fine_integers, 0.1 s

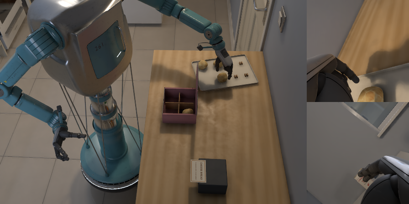R 223 -376 137, 98 12 15, 11 -99 8, 96, tips 15 -12 123, 21 106 124, 4 106 125. L 501 393 50, 0 0 -100, -97 25 0, 42, tips 15 -8 125, 15 -86 126, 6 -43 74. Base. Camera 987 -801 1309, -41 51 -76, 82 57 -5
22312,-37633,13677,-20196,-2020,-23509,9600,1500,-1199,12308,2123,10562,12426,403,10632,12533,50069,39258,5019,-19165,24840,-28,4167,1491,-814,12469,1527,-8623,12570,615,-4338,7424,0,0,0

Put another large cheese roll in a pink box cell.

22310,-37632,13680,-20196,-2019,-23510,9600,1500,-1198,12309,2123,10560,12426,403,10630,12534,50069,39259,3019,-19170,24831,-20,4363,1504,-665,12464,1532,-8733,12564,617,-4339,7435,-1,-1,-3
